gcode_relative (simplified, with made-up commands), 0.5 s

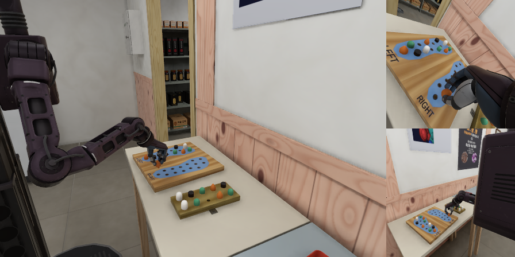R 401 -227 82, 0 0 -100, 98 20 0, 13, tips 13 27 104, 20 51 105, 4 52 105, -8 35 47, -18 35 42. Camera 100 -945 491, 52 79 -33, 83 -55 -2

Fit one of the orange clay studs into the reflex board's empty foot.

G91 G1 X-0.1 Y2.1 Z-0.6 A0.1 B0.0 C-0.5 S0.4
